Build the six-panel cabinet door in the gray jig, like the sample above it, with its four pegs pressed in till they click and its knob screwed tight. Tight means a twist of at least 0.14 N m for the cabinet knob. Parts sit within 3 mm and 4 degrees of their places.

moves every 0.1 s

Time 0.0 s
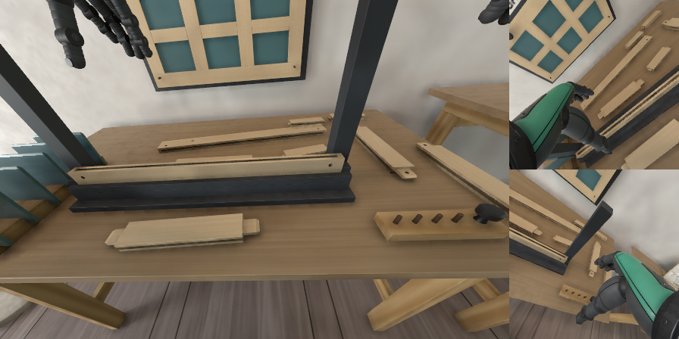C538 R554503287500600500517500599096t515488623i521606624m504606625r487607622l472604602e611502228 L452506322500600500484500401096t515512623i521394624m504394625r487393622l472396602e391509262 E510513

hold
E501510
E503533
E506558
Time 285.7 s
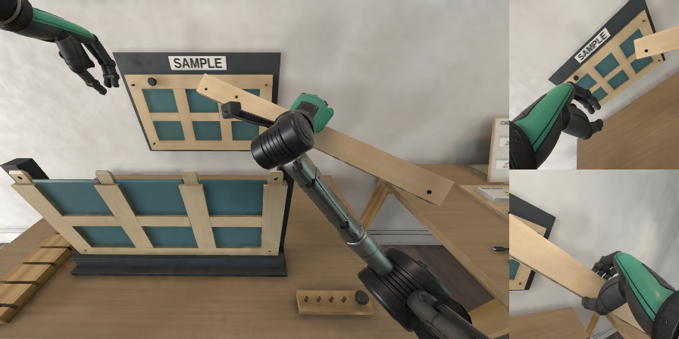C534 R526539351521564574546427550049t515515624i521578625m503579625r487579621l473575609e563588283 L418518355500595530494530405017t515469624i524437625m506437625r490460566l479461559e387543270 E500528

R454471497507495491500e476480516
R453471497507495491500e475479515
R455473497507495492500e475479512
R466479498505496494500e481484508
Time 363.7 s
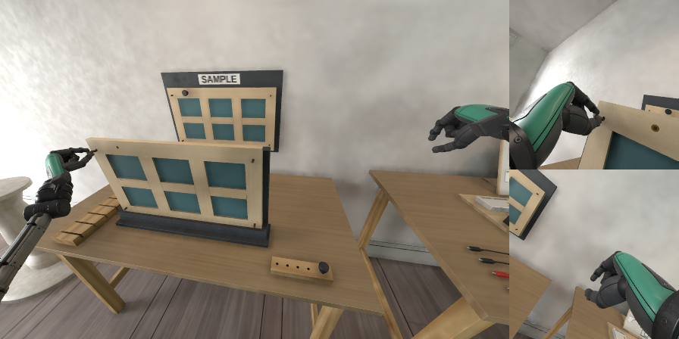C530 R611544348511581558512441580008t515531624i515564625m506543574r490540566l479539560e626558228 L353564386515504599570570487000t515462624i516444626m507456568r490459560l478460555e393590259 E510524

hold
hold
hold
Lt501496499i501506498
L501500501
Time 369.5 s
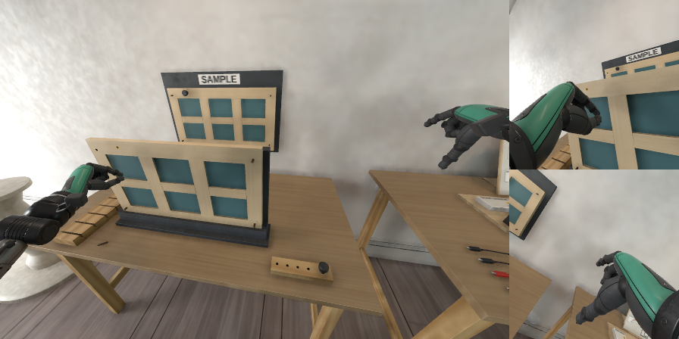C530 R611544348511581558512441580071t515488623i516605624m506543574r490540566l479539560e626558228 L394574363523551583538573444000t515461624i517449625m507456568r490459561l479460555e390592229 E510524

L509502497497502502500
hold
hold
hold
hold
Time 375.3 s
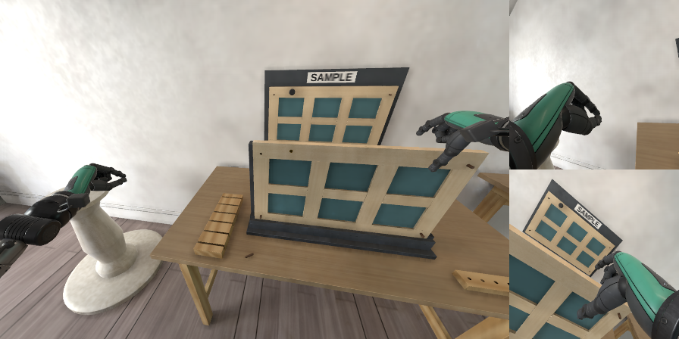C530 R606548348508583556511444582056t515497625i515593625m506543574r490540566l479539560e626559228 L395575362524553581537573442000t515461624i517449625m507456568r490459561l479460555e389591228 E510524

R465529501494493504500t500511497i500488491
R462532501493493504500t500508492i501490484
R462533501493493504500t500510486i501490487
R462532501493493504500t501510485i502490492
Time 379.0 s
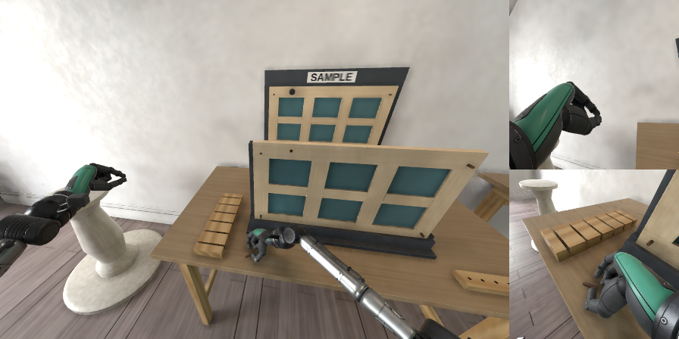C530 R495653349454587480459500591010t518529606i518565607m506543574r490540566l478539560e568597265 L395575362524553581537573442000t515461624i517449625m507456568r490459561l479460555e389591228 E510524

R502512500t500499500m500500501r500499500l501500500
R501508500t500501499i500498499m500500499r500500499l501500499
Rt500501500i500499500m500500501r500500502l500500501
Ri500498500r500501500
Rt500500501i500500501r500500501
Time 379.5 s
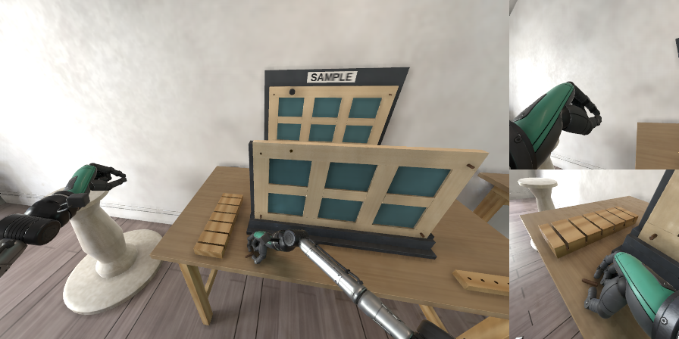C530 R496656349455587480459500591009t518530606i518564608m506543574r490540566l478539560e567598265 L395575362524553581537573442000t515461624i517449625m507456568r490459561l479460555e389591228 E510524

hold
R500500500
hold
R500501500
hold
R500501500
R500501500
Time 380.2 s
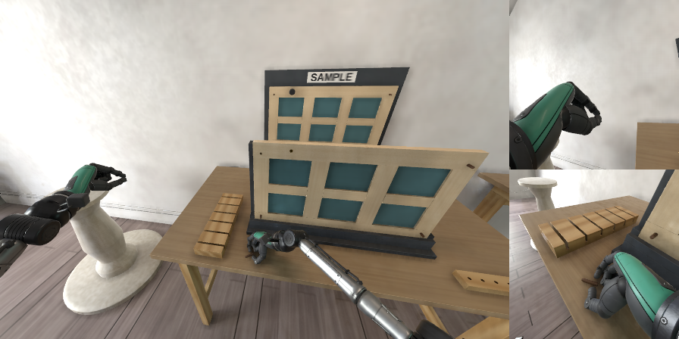C530 R496657349455587480459500591009t518530606i518564608m506543574r490540566l478539560e567598265 L395575362524553581537573442000t515461624i517449625m507456568r490459561l479460555e389591228 E510524

R500501500
R500502499
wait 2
Rt500505500i501495500
hold
R500501500i500495500
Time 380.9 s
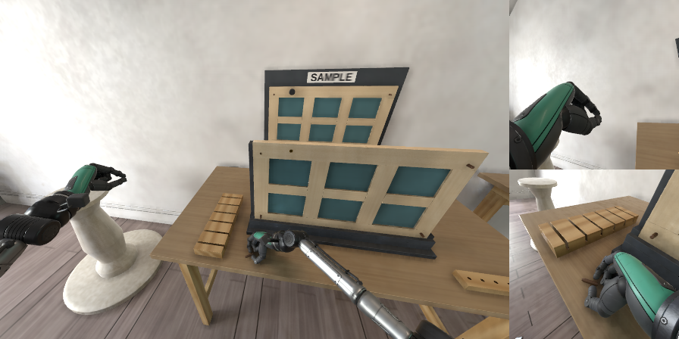C530 R495657349454587480459500591004t518533606i519561608m506543574r490540566l478539560e567598265 L395575362524553581537573442000t515461624i517449625m507456568r490459561l479460555e389591228 E510524

Ri500495500
Ri500495500
Rt499502500i500495500
Rt499503500i500495500
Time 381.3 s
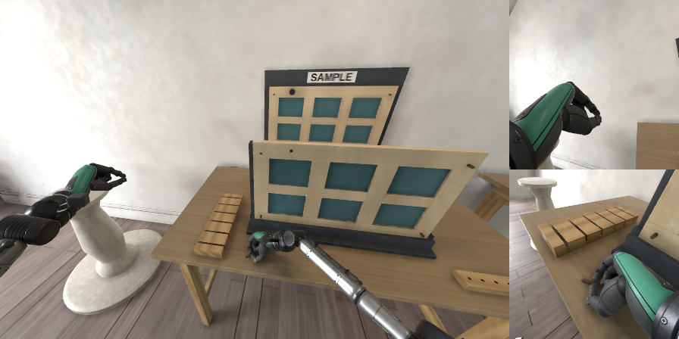C530 R495657349455587480459500591000t518535606i519555608m506543574r490540566l478539560e567598265 L395575362524553581537573442000t515461624i517449625m507456568r490459561l479460555e390591228 E510524

Ri501496500
R500502499t500500499i500499499
Rt500502498i500497498m500500498r500500498l501500498
R500501499t500503498i500497497m500500497r500500497
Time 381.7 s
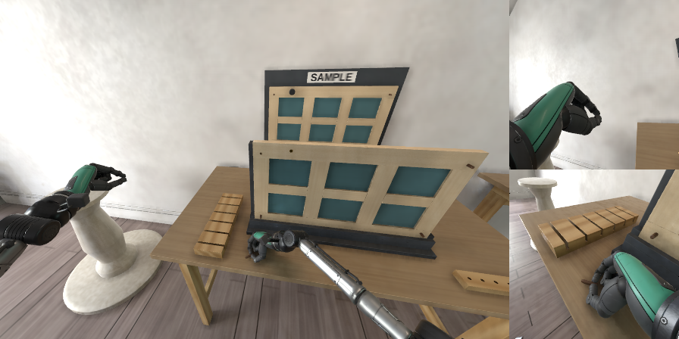C530 R495657349454587480459500591000t518536606i519554607m506543573r490540565l479539559e566598265 L395575362524553581537573442000t515461624i517449625m507456568r490459561l479460555e390591228 E510524

Rm500500497r500500497l501500497
Rt501504498i501496498m500500497r500500497
R501501500t500503499i500497499m500500497r500500497l500500498
Rt500502500i500498500m500500497r500500497l500500498
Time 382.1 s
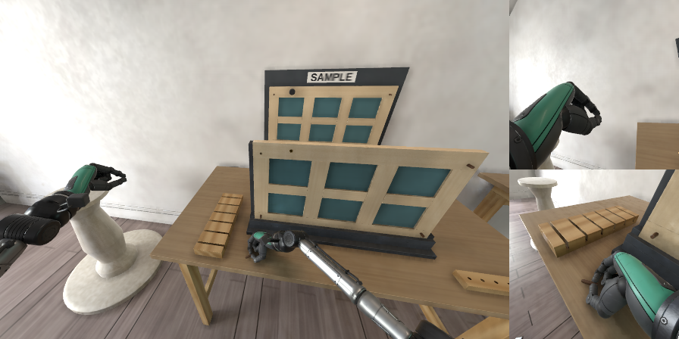C530 R495657349455587480459500591000t518536606i519554607m507543569r490540562l479540556e567598265 L395575362524553581537573442000t515461624i517449625m507456568r490459561l479460555e389591228 E510524

Rr500501498l500501498
Ri500497499m500501498
Rt500503499l500501499
Ri501497498m500501498r499501499l500501499
Rt500504498i501496498r500501498l500501498
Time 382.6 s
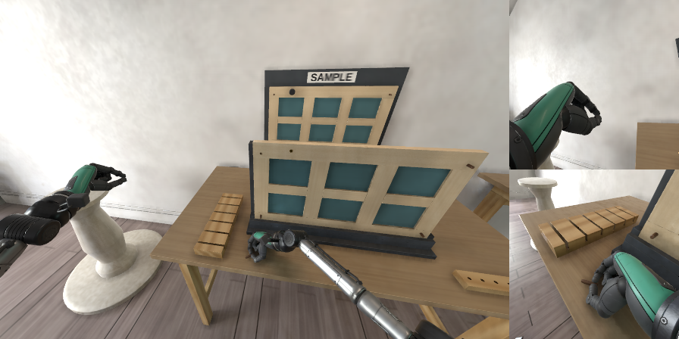C530 R496657349454587480459500591000t518536606i519553608m507544566r490541559l478541554e567598265 L395575362524553581537573442000t515461624i517449625m507456568r490459561l479460555e390591228 E510524

Rm500500498
Rm500500498r500501498l500500498
hold
hold
R500498499m500501499r500501499
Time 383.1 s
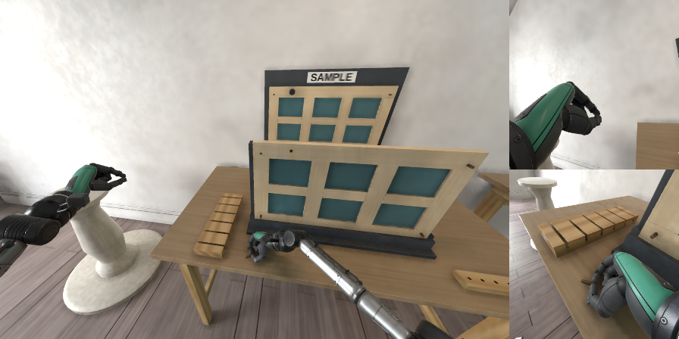C530 R496657349455587480459500591000t518536606i519553608m507545564r490542557l478541551e567598265 L395575362524553581537573442000t515461624i517449625m507456568r490459561l479460555e390591228 E510524

R501496499
R500492500
R500489500501500500500t500502499i500498499m500499501r500500501l501500501
R500488500m500499503r500499502l501499502
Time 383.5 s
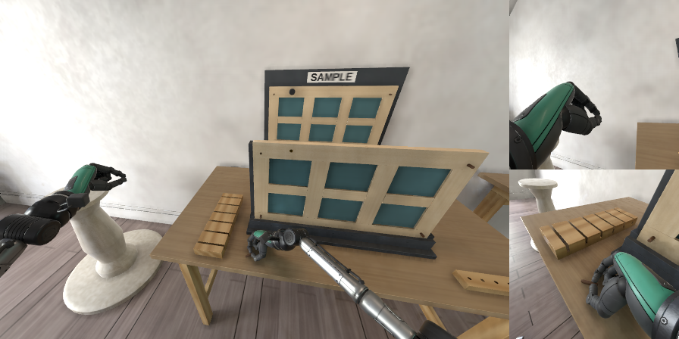C530 R496654349455587480459500591000t518536606i519553608m507545563r490543556l478541551e568598265 L395575362524553581537573442000t515461624i517449625m507456568r490459561l479460555e389591228 E510524

R500488500m500499504r500499503
R499482500l500499502
R500476500499500500500
R501474501498502501500
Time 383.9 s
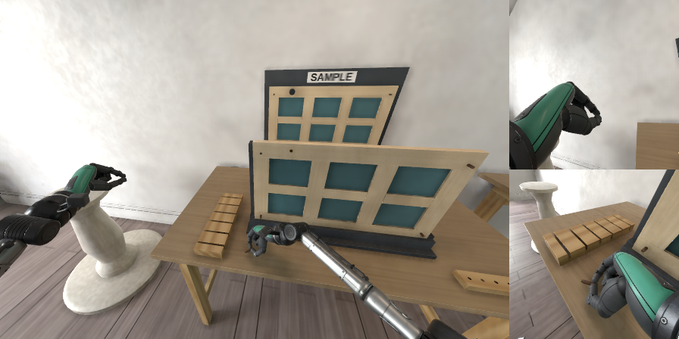C530 R496647349455587480459500591000t518536606i519553608m507544567r490542559l478540554e571597265 L395575362524553581537573442000t515461624i517449625m507456568r490459561l479460555e389591228 E510524

R501473502495505503500
R502473503492510506500
R503473505489514509500
R504471506486518511500
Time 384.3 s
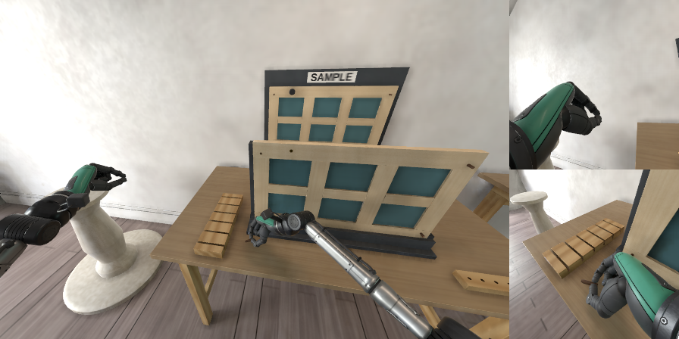C530 R496635351444580478473507596000t518536606i519553608m507544567r490542559l478540554e573596265 L395575362524553581537573442000t515461624i517449625m507456568r490459561l479460555e389591228 E510524

R504468507484521512500
R504467507483522513500
R504467506483522514500
R504468506483522513500e503498500
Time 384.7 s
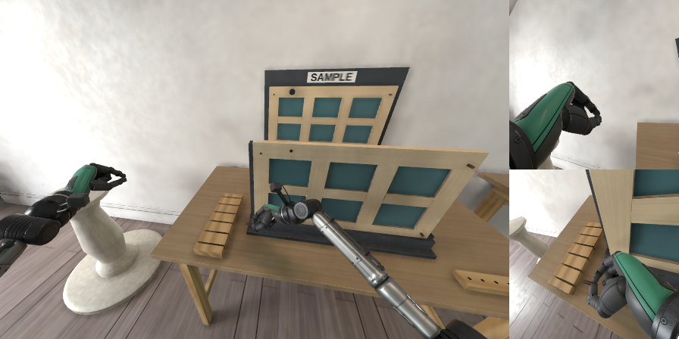C530 R497620354424562483501528596000t518536606i519553608m507544567r490542559l478540554e575596265 L395575362524553581537573442000t515461624i517449625m507456568r490459561l479460555e389591228 E510524

R504468506482522513500
R504467506482523513500
R503468505483523513500
R502467505483522513500e500496504
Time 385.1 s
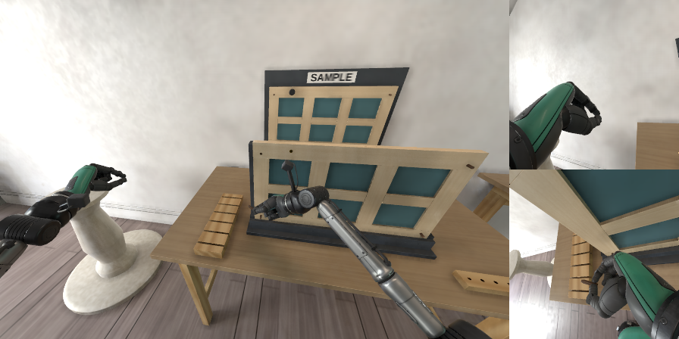C530 R498605357410543498524554580000t518536606i519553608m507544567r490542559l478540554e574595265 L395575362524553581537573442000t515461624i517449625m507456568r490459561l479460555e389591228 E510524

R502467505483522514500e504492507
R503467505483522513500e502491508
R502467504482522513500m500500501r500500501e502488510
R501466504482522513500e501486511
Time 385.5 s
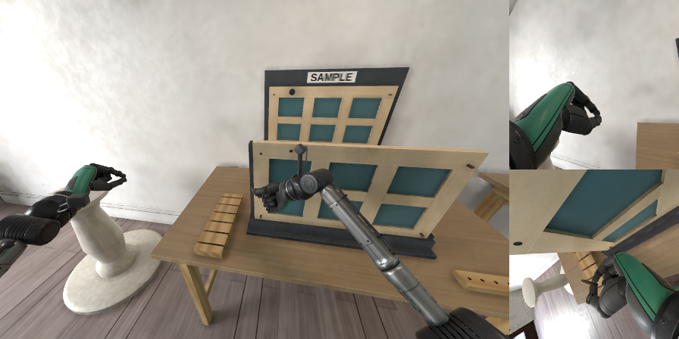C530 R499590360406526521533578553000t518536606i519553608m507544567r490542560l478540554e575591268 L395575362524553581537573442000t515461624i517449625m507456568r490459561l479460555e389591228 E510524

R501467505483523513500e502484513
R501466505483523513500e497485513
R501466505483522513500e490487513
R500467504484521513500
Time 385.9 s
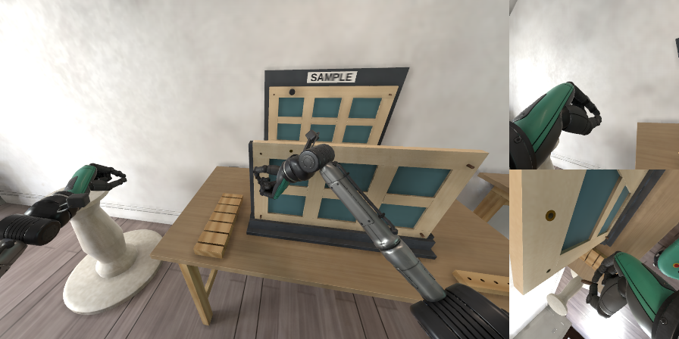C530 R500575363414517547529594520000t518536606i519553608m507544568r490542560l478540554e574585274 L395575362524553581537573442000t515461624i517449625m507456568r490459561l479460555e389591228 E510524

R500472505486519511500
R502479511489514508500
R503486516493509505500
R502493515497504503500
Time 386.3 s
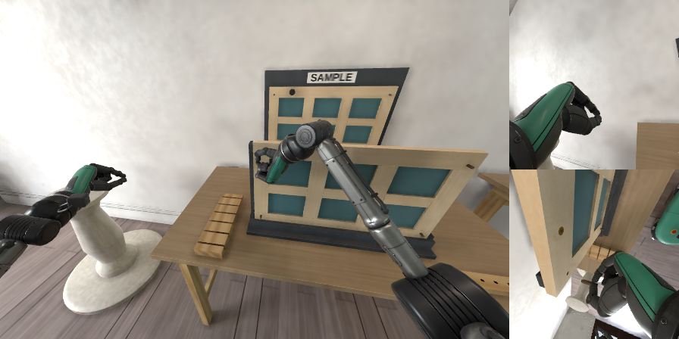C530 R501565368424515563519598498000t518536606i519553608m507544568r490542560l478540554e568579279 L395575362524553581537573442000t515461624i517449625m507456568r490459561l479460555e390591228 E510524

R502497511
R502499506500500500500
hold
hold
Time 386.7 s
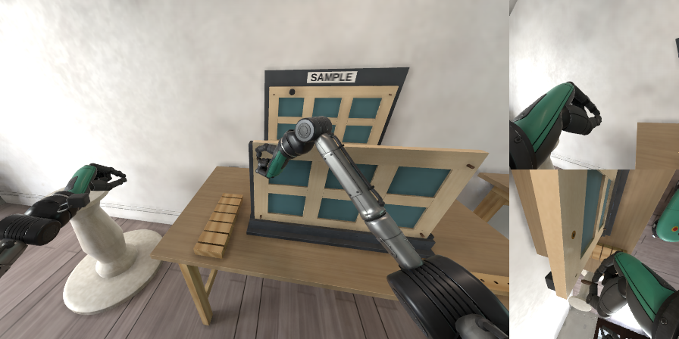C530 R501564371424515563517598497000t518536606i519553608m507544568r490542560l478540554e567578280 L395575362524553581537573442000t515461624i517449625m507456568r490459561l479460555e390591228 E510524

hold
R501501502499501500500
R502502504498502500500
R503502504498501501500
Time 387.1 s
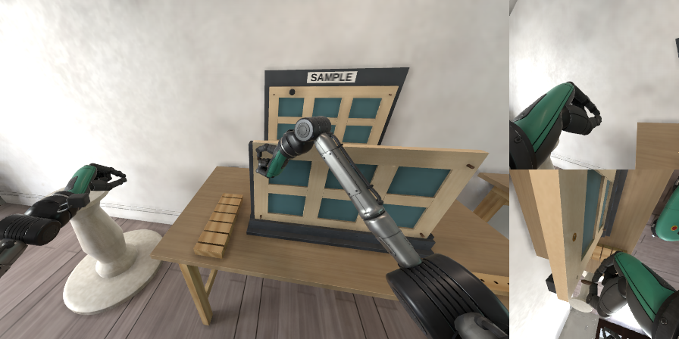C530 R502565373425516564517598495000t518536606i519553608m507544568r490542560l478540554e566577281 L395575362524553581537573442000t515461624i517449625m507456568r490459561l479460555e390591228 E510524

R503502504498501501500
hold
hold
hold
